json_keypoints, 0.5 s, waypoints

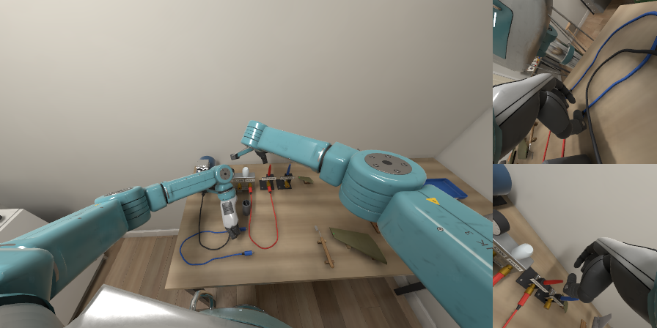R 609 45 202, 13 -32 -94, 97 23 6, 8, tips 18 31 106, 18 63 108, 6 44 74. L 379 114 27, 4 -24 -97, 93 36 -5, 9, tips 17 -30 106, 18 -64 108, 6 -44 74. Base. Head 12 44. Camera 113 17 640, 70 15 -70, 21 -98 0
{"right": {"points": [592.9, 83.5, 314.3, 595.3, 41.9, 200.9, 622.1, 48.2, 202.5], "thumb": [17.7, 30.8, 106.3], "index": [17.7, 63.2, 107.6], "middle": [6.2, 43.6, 74.3]}, "left": {"points": [373.6, 143.8, 143.5, 391.9, 119.6, 26.5, 365.2, 109.3, 28.0], "thumb": [17.2, -30.2, 106.4], "index": [17.6, -64.1, 107.5], "middle": [6.3, -43.5, 74.2]}, "base": [0.0, 0.0, 0.000], "head": [0.210, 0.769]}

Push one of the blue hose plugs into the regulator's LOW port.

{"right": {"points": [593.0, 83.4, 314.3, 595.4, 41.9, 200.9, 622.0, 48.1, 202.5], "thumb": [18.0, 30.2, 106.2], "index": [18.0, 63.1, 107.3], "middle": [6.1, 43.6, 74.7]}, "left": {"points": [375.4, 138.0, 120.7, 393.7, 113.8, 3.7, 366.8, 103.4, 5.2], "thumb": [17.1, -30.1, 106.1], "index": [17.3, -63.7, 107.4], "middle": [6.1, -43.8, 74.5]}, "base": [-0.1, 0.0, 0.000]}
